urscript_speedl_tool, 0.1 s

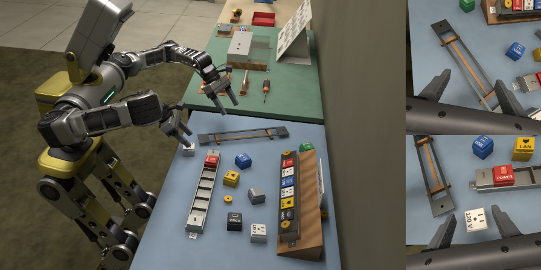R -43 855 1164, 64 76 -3, -4 0 -100, 64. L 116 801 1302, 52 76 -37, -58 0 -82, 79. Base. Camera 1747, 1 58 81, 100 -1 0

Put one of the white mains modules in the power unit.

speedl(in_tool([-0.065, 0.001, 0.077, 0.00, 0.00, 0.00]), a=5) # right
rq_move(107) # right
speedl(in_tool([0.000, 0.000, 0.000, 0.00, 0.00, 0.00]), a=5) # left
rq_move(72) # left
set_base([0.000, 0.000, 0.00])
